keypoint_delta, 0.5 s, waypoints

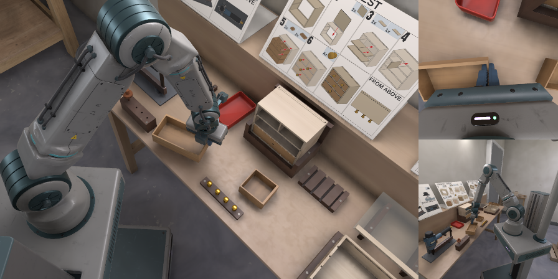R 35 962 564, 8 99 15, 89 -1 -46, 3. Base. Camera 1030, 3 86 51, 100 -4 0

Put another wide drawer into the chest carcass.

R539463492468500487462500521 B500500500
